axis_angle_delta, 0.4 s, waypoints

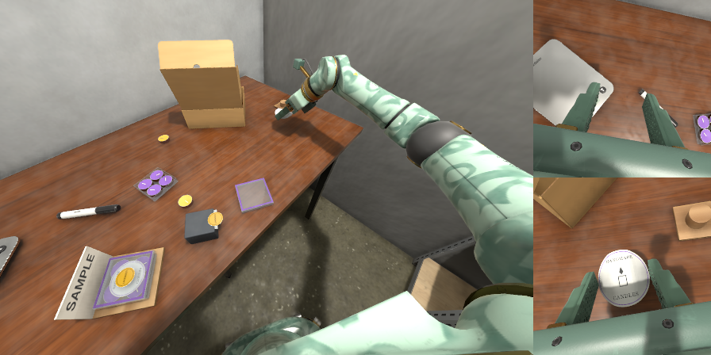R 761 -262 66, 52 38 -76, 59 -81 0, 61. L 495 453 224, 54 25 -80, 43 -90 0, 52. Base. Camera 228 -23 425, 59 -19 -79, -31 -95 0

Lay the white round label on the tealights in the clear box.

right position: 0.0 0.0 -0.1; gripper: 6.1
left position: 0.0 0.0 0.0
base: -0.9 1.4 -0.9
